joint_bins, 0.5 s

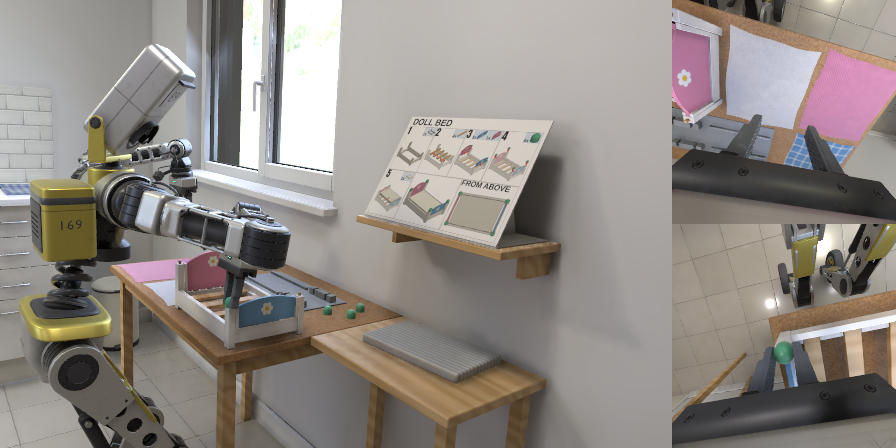R joints 74 65 -81 139 -89 94 -107, 253 -214 119, -17 0 -99, -1 100 0, 24. L joints 110 79 -91 124 -80 99 -133, 347 320 242, 9 0 -100, -1 100 0, 60. Torso joints 362. Base. Camera -316 -1362 547, 60 78 -18, 80 -60 6

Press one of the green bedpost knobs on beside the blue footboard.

127 128 127 128 126 127 128 0 128 128 128 128 128 128 128 140 128 128 128 128
